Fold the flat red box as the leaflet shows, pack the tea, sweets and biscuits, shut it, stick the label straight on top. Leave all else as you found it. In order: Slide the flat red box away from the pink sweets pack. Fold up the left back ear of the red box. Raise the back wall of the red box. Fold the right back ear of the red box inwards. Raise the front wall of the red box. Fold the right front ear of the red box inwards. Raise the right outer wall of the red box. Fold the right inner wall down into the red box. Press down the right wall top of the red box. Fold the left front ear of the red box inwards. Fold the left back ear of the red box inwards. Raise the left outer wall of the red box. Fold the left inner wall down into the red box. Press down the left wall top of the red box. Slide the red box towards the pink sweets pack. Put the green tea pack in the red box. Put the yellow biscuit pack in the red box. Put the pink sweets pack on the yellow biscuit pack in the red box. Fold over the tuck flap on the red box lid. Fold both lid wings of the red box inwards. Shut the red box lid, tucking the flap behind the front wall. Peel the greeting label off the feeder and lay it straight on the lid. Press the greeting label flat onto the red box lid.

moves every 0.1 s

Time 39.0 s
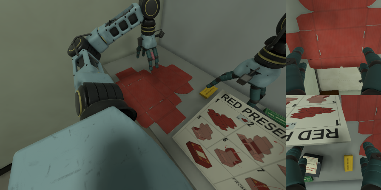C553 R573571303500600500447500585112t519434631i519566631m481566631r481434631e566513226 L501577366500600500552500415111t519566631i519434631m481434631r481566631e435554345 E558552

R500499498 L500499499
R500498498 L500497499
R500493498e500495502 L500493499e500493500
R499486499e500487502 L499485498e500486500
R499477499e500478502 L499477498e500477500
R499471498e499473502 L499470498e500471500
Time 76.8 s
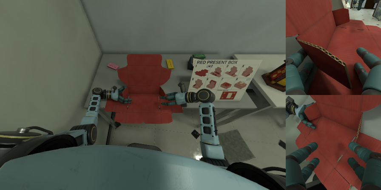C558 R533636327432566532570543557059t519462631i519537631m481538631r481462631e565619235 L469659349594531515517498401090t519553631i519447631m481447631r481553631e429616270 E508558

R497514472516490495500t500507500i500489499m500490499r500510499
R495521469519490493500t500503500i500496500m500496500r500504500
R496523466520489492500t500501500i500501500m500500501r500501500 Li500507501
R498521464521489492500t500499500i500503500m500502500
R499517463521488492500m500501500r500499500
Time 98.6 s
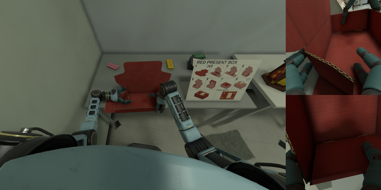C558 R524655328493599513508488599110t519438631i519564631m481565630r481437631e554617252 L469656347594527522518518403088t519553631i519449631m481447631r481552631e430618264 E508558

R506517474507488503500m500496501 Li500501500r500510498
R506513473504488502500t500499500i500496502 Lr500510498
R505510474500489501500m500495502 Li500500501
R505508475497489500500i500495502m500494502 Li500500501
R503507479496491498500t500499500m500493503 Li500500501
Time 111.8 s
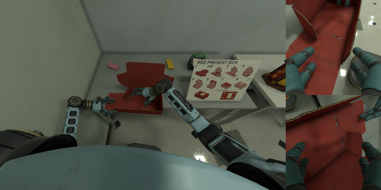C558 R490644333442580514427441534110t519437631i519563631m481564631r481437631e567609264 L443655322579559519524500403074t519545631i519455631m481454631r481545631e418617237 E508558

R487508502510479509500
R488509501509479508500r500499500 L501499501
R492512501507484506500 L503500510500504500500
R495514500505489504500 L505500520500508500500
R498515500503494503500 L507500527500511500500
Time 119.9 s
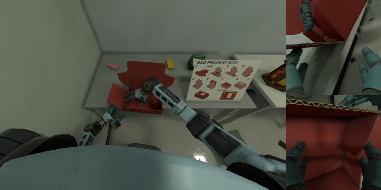C558 R482653335452587504413451507112t519436631i519566631m481565631r481437631e558604274 L454666322571516569542569441111t519563631i519432629m481437631r481563631e422614222 E508558

R515498498502500530500r500498500 L502486506490509493500i500501500
R515499499502500529500t500498500 L502480509486512491500
R514500499502500529500r500496499 L502478510483514490500i500502500
R514501498502501529500t500496499r500495498 L502477510482515490500
R515502498502501530500t500495498r500494498 L502477510482515490500i500502501
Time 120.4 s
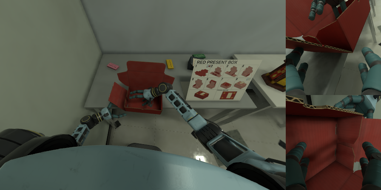C558 R487649335424565506436424505109t519439633i519564631m481565631r481439633e566610265 L455659325582518554539551423111t519563631i519435630m481437631r481563631e411612229 E508558

R515502498502500530500t500494498r500493497 L502480509484514491500
R515503498502500529500t500493497r500492497 L503482508487511492500i500502501
R510503498502500523500t500491497r500491496 L508487505491507495500
R505504499r500490496 L515490503495503499500e492497507
Rt500490496r500489496 L522491502497501502500i500501501
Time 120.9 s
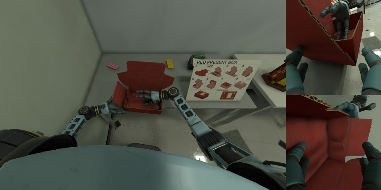C558 R493648334407537507463407503109t519439633i519564631m481565631r481439632e566613259 L457652327591518539531533411111t519563631i519436631m481437631r481563631e403611236 E508558

Rt500489496r500489496 L526492501498499505500
Rt500489495r500488496 L529493501497498508500
R499506499t499488495r500488495 L530494501497496511500
Rr500488495 L523495501497496510500i500502501
Rt499488495r500487495 Li500502500
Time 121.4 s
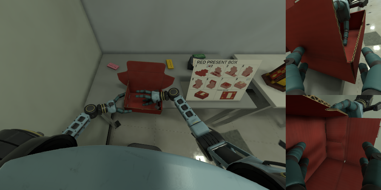C558 R493647335407535508465406502110t519438632i519564631m481565631r481438632e566613259 L468650327586529541531533411111t519563631i519435631m481437631r481563631e400609236 E508558

Rt499487495r500487495
Rt499487494r500486494 Li500506502
Rt499487494 Li500507502
Rt499487494 Li500508503
Rr500486493 Le504502501
Rt499486494 Li500509503e514508496
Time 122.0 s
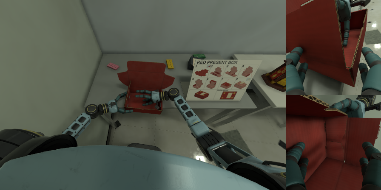C558 R493647335407535508465406502111t519437632i519564631m481565631r481437632e566613259 L469649327585531542532533411111t519563631i519433630m481437631r481563631e400608236 E508558

Rr500485493 Li500510503e526513492
Li500510503e535517489
Rt499485494r500485493 Li500511504e538516490
Rr500485493
Rt499485493 Li500511504
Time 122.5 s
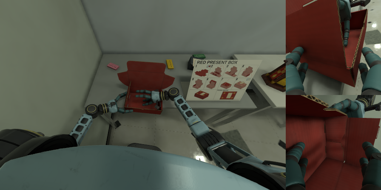C558 R493647335407535507465406503112t519436632i519564631m481565631r481436631e566613259 L469649328585531542532533411111t519563631i519434630m481437631r481563631e412613231 E508558

Rr500485493 Li500512504
hold
Rr500485493 Li500512503
Li500513503
Rt499485493
L503501500499502502500i500513504
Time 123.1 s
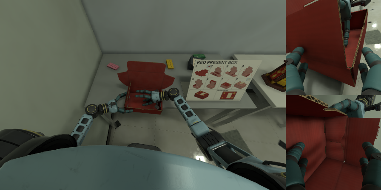C558 R493647335407535508465406503112t519436631i519564631m481565631r481436631e566613259 L469649328585531542532533411111t519563631i519435630m481437631r481563631e413614231 E508558

L504501500497500509500i500514504e496498499
Rt498484492r500484493 L505500499495498516500
L506500498493496521500
L506500498492496523500
L506500499492496524500i500515504
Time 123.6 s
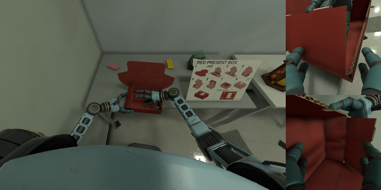C558 R493647335407535508465406502112t518435631i519564631m481565631r481435631e566613259 L470649327574552543529533410111t519563631i519435630m481437631r481563631e410612231 E508558

L506501500492496524500
L506501501491496524500i500516504
L505502501491496524500
L504502502490497525500
Rt499485493 L504503502489497525500
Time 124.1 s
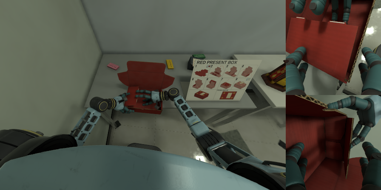C558 R492647335406535508466406502112t518435631i519564631m481565631r481435631e566613259 L471649327550576541525533409108t519563631i519439632m481437631r481563631e411614235 E508558

L503503502489497525500
L502504501490498524500i500511503
Rr500485492 L499507497492502521500i500509503
L495511491493507519500i500507502
L492515486494512518500i500506502
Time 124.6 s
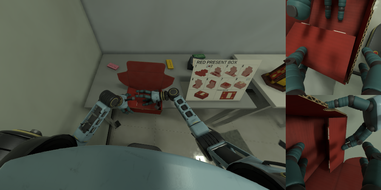C558 R492647335406534508466406502112t518436631i519564631m481565631r481436631e566613259 L470650326526591533514530406109t519563631i519438632m481437631r481563631e415617245 E508558

L490518483494515517500i500507502
L490522480492516514500
Rt499484492 L491524479490516511500i500515504
L492523480489514508500i500516504m500501501
L493520483489512507500
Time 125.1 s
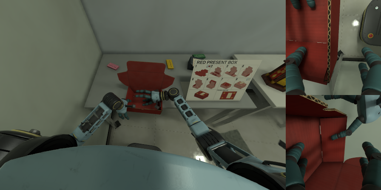C558 R492647335406534507466406503112t518435631i519564631m481565631r481435631e566613259 L467658318516596522490523403106t519563631i519441632m481432629r481563631e411615248 E508558

L495515487491509506500m500505502
Rr500484493 L497510491493506507500m500507503
L498506493495503511500i500504501m500509503
L497503495496501515500i500505502m500511505
Rt499484493 L496500497497499519500i500506502m500513505
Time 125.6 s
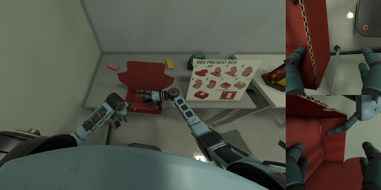C558 R492647335406534508466406502112t518435631i519564631m481565631r481435632e566613259 L465659315504599516482517403109t519563631i519437631m481431629r481563631e411615251 E508558

Rr500484492 L495498498497498521500m500514505
L494498498499497523500m500514504
L494498498500497524500m500511503
L494498498502497525500m500506501
L495498498502497523500m500502500
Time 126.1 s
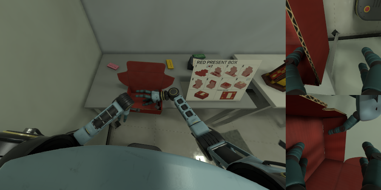C558 R492647334406534507466406503112t518435632i519564631m481565631r481435632e566613259 L463657315477596517481513403110t519563631i519437631m481445633r481563631e417617257 E508558

Rt499484491 L496499499501498517500m500499500
Rr500484491 L498500499502499510500m500497499
L499503499505500502500i500508503m500495499
Rt499483492 L500506498510500497500m500494498
Rr500483492 L500509498514500495500m500494498
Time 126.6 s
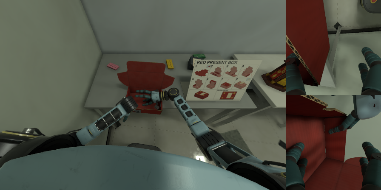C558 R492647334406534507466406503112t518435631i519564631m481565631r481435630e566613259 L462658315470592524482520404108t519563631i519439632m481441632r481563631e418617258 E508558

L500509497514501494500m500495498
L500509498510501496500i500505501m500496499
L500508498i500503501m500497499
L500507499i500502500
L500507499i500501500
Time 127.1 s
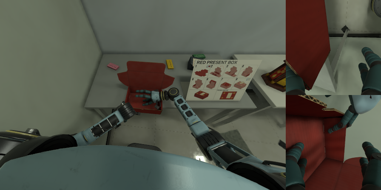C558 R492647335406534507466406503112t518435631i519564631m481565631r481434630e566613260 L462660315475590535483532407106t519563631i519441633m481434630r481563631e413616254 E508558

Rt500484492r500485493 L500507499i500500499m500502501
L500506499499501500500m500503501
L500504499498503495500i500499500m500504502
L501502500497505489500i500499500m500505502
Rr500485493 L501501500496506485500i500499500
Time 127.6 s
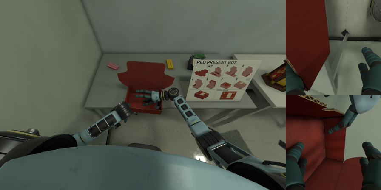C558 R492647335406534507466406503112t519435631i519564631m481565631r481435631e566613260 L463660315481592535483532407108t519563631i519439631m481435630r481563631e411615252 E508558

L501499501496507484500i500499500m500505502
L501499501497505489500
Rt500485492r500485493 Li500499500
Li500499500m500500501
Rr500485494 Lm500498500
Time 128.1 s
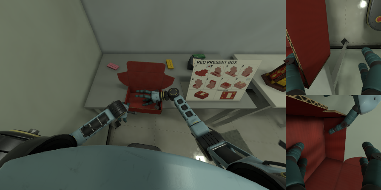C558 R492647335406534508466406502112t519435631i519564631m481565631r481435631e566613259 L464660315497594533482532407110t519563631i519437631m481439632r481563631e406613250 E508558

Lm500498499
Rr500485493
Rt500485493
Rr500484491
L500501502
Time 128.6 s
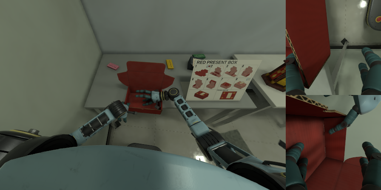C558 R492647335406534508466406502112t519435630i519564631m481565631r481436632e566613259 L464660315497594533482532407110t519563631i519437631m481437631r481563631e406613250 E508558

Rr500484491 L500501503
hold
Rt500485494
hold
hold
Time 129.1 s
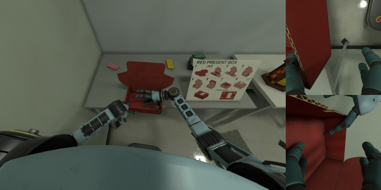C558 R492647335406535507466406503112t519435632i519564631m481565631r481435631e566613260 L464660316497594533482532407110t519563631i519437631m481437631r481563631e406613250 E508558

Rr500485492
L499495499
L499483497
Rt499485492 L499471495
Rr500486493 L499464494
L499464495499500500500
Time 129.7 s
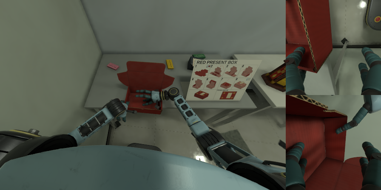C558 R492647335406535507465406503112t519435632i519564631m481565631r481435630e566613260 L463654314497594533482532407110t519563631i519437631m481437631r481563631e405613251 E508558

Rr500486494 L499471498
L499478505497499499500t500498501i500503501m500504501r500497501
L499483517493498498500t500491502i500514503m500514503r500486503
Rr500486494 L500484525490498498500t500496500i500504500m500504500r500496500
L502485527487498499500t500498499
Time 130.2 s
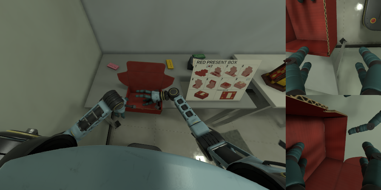C558 R492647335407535508465406502112t519435631i519564631m481565631r481435630e566613259 L463643317498596527484526405096t519557633i519445633m481445633r481555633e408614256 E508558

L505484525487499502500t500495501i500509501m500510501r500491501e524502542
Rr500486494 L511483521488499503500t500499499i500500499m500501499r500500499e513490554
L511482521489499504500t500497499i500501499m500502499r500499499e498476562
Rt499484492 L509484522491498504500i500499498r500501498e494471558
Rr500486494 L503488525493498502500t500496500i500502499m500502499r500499499e493473545
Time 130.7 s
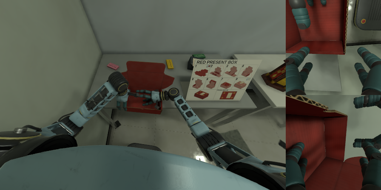C558 R492647335407535508465406502112t519435631i519564631m481565631r481435631e566613259 L466636325494599511485510402092t519554631i519446632m481447631r481554632e413609277 E508558

L498495527495498498500t500496500i500503500r500497500e492478530
L493500530496498495500t500495500i500504500m500504500r500496500e489480521
Rr500486493 L489505533494498494500i500504500r500496500e488481518
L488508531494498494500r500496500e491484515
L491513525495498496500t500492501i500511501m500512501r500489501e497490510
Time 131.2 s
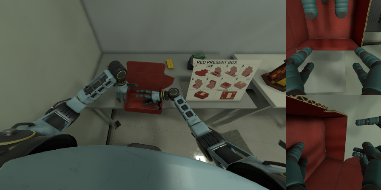C558 R492647335407535508465406503112t519435631i519564631m481565631r481435632e566613259 L464635337498600502488502401082t519549631i519450631m481451631r481550631e410600288 E508558

L495513517t500499500i500501500m500501500r500499500
L498510509499499499500
hold
Rr500485493 Lr500502499
Rt499484491 Lt500501500
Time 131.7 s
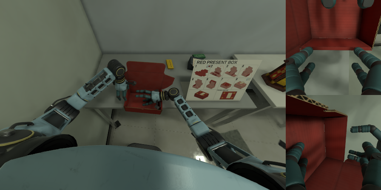C558 R492647335407535508465406503112t519435631i519564631m481565631r481436632e566613259 L463639341500600500490500401079t519548631i519452631m481452631r481548631e410599289 E508558

Rr500485492
L500501500
L500507500
L499513500
Rt499484493 L499516500
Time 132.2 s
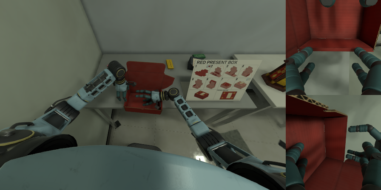C558 R492647335407535508465406503112t519435630i519564631m481565631r481436631e566613259 L463641340500600500490500401080t519548631i519452631m481452631r481549631e410600288 E508558

L499515500
L500514500
L500516500
Rt499484493 L499517500
Rr500486494 L499519500
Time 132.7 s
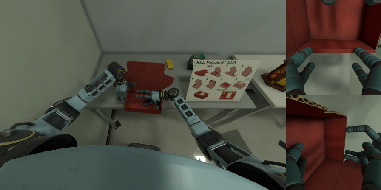C558 R492647335406534508466406502112t518435631i519564631m481565631r481434630e565613260 L463642341501600500490500401080t518549630i519452631m481452631r481549631e410600289 E508558

Rt500485493
Rt500485493
Rr500487494
Rt501485493
Rr500488494 Lt500500502
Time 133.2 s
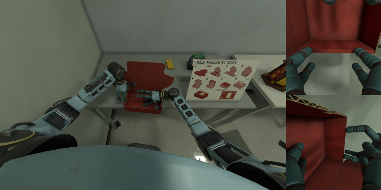C558 R492647335406534508466406501112t518435631i519564631m481565631r481434631e565613261 L463642342502600500490500400081t518548630i519451630m481452631r481549631e410600289 E508558

hold
Rt501486493r500488495 L499516501t501500502i500500502
L499513500
R499505500r500488495 L499509500
R499496500 L499505500
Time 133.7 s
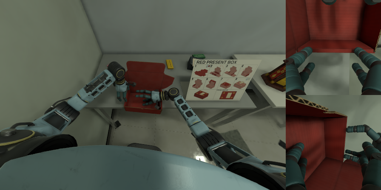C558 R492647335406535508466406502112t518435631i519564631m481565631r481434631e566613260 L463642341502600500490500401080t518548632i519451631m481452631r481549631e410600289 E508558

R499489500499500499500t501498499i500496501m500496501r500500499 L499498500i500501501
R499487500500500496500t501508503i500488504m500487504r500512504 L499488498
R501487499500499492500t500522506i500473505m500472505r500531507 L499482496t500499500i500503501m500504501r500495501e494491505
R502490497501499487500t500533505i500455501m500455501r500549504 L500482495t500493500i500512500m500513500r500486501
R504494497502498484500t500498498i500507497m500507497r500495497 Lt500486499i500523498m500524499r500476499
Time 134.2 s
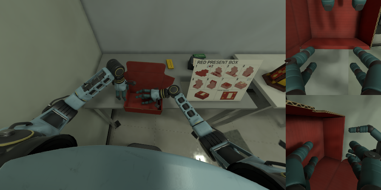C558 R492643333409542507459409502072t519451635i519540636m481540636r481457637e569612257 L463638339500600500490500401075t519547632i519455632m481456632r481544632e408598287 E508558

R505496498502499481500t500490496i500519495m500519495r500484495 Lt500502499i500496499m500496500r500504500
R507497500502499481500t500497496i500514495m500514495r500488494 Lm500489499
R509497500502499481500t500498498i500508496m500508496r500493496
R510497499502500483500t500501499i500501498m500501498r500499498 Lr500507499
R511496498502500484500r500498499 Lm500497500
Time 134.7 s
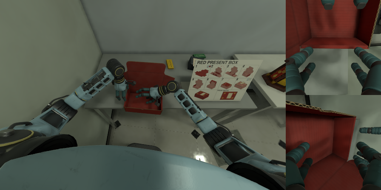C558 R496642333424565508435424499091t519446631i519553631m481553631r481446631e573609261 L463637339500600500490500401079t519548631i519452631m481453631r481547631e408598288 E508558

R511496498502500485500t500503500i500497500m500496500r500503500
R511496498502501485500t500510501i500485501m500484501r500515501
R512495497502501485500t500502501i500497501m500497501r500503501
R511494496502501486500t500512500i500483500m500483500r500518500
R512494495502501487500t500502499i500500499m500501499r500500499
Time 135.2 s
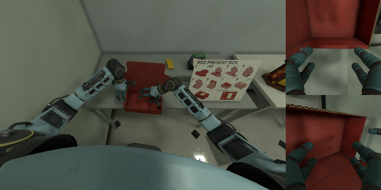C558 R500640333438578510422438498075t519453632i519545632m481544632r481456632e577607264 L463637339500600500490500401080t519548631i519452631m481452631r481548631e408598288 E508558

R513494494502501487500t500506500i500490499m500489499r500510499
R513494494503502487500t500500499i500503499m500503499r500497499
R514494494503502487500t500501500m500503500
R515493495503502488500t500502500i500501500m500502500r500498500
R515493495503502488500
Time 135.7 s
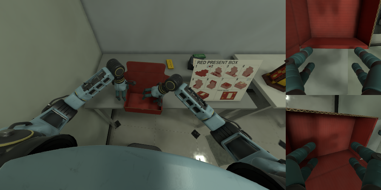C558 R507638331455588515411454498067t519458631i519541631m481541631r481458631e580604265 L463637339500600500490500401080t519548631i519452631m481452631r481548631e408598288 E508558

R516494495502502488500t500502500i500496500m500496500r500504500
R516495495502502488500t500512499i500481498m500481498r500520498
R517495496502502488500t500505500i500495500m500495500r500505500
R517496496503503488500t500504500i500495500m500495500r500505500
R518497497503503488500t500501500i500502500m500502500r500498500
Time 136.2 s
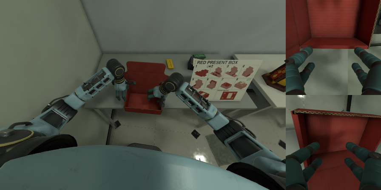C558 R514636329471594520405470500050t519466631i519532631m481532631r481468631e583602266 L463637339500600500490500401080t519548631i519452631m481452631r481548631e408598288 E508558

R518498497503504488500i500501500m500501500r500499500
R518499497502504488500t500502500i500497500m500497500r500503500
R518501496502505488500t500509499i500486498m500486498r500514498
R518502496501505488500t500505500i500496500m500496500r500504500
R517504496501505488500t500504499i500494499m500494499r500506499
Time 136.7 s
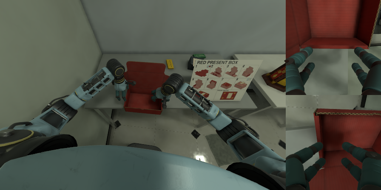C558 R521636328488596524401486505036t519472631i519525630m481525630r481475630e585601267 L463637339500600500490500401080t519548631i519452631m481452631r481548631e408598288 E508558

R517505496501504488500t500511498i500485496m500485496r500515496
R516507496501504488500t500502500i500497500m500497500r500503500
R514507496500504490500t500508498i500489497m500488497r500512497
Rt500496501i500508502m500508502r500492502
Ri500508502m500508502r500492502
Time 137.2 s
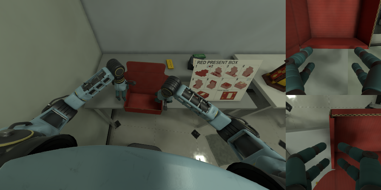C558 R527639327502597524401499511024t519478630i519518629m481518629r481482629e585600267 L463637339500600500490500401080t519548631i519452631m481452631r481548631e408598288 E508558

hold
hold
Rt500500501
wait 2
L500499498
L500498497
hold
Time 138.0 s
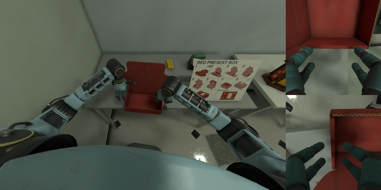C558 R527639327502597524401500511034t519475631i519525631m481525631r481475631e585600267 L463637338500600500490500401080t519548631i519452631m481452631r481548631e408598288 E508558

hold
hold
R501509499
R501519499
R502527499
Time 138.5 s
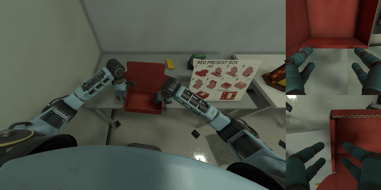C558 R527642327502597524401500511034t519475631i519525631m481525631r481475631e585600267 L463637338500600500490500401080t519548631i519452631m481452631r481548631e408598288 E508558

R502528499
R501520499
hold
R500503499
Rt500506500i500496500m500495500r500505500
